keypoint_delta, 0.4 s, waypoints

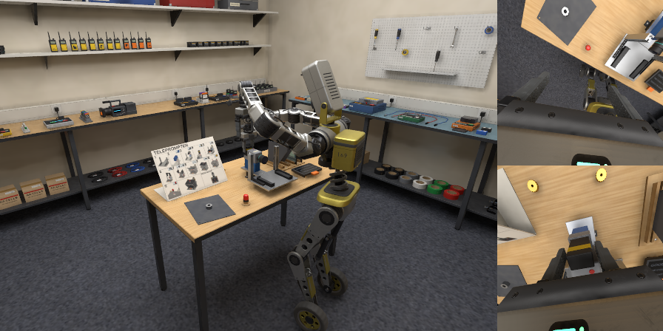R -8 698 1889, -1 100 -1, 76 1 65, 54. L -16 437 1441, 0 100 0, 57 0 82, 110. Base. Camera 874, 0 39 92, 100 1 0

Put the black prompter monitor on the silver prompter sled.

R518459501496500503495501504 L500500500 B500500500
